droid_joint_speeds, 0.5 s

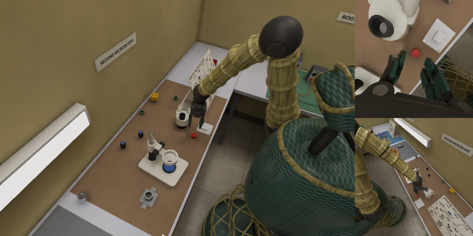R joints 159 -12 -23 140 -140 30 38, 463 -328 127, 0 -1 -100, -100 3 0, 46. Torso joints 546. Base. Camera 536 508 1020, 3 -69 -72, -99 -12 7

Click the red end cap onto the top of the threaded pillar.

[-0.19, 0.18, 0.11, 0.03, 0.17, -0.30, -0.13, 0.59, 0.000, 0.000, 0.000, 0.000]
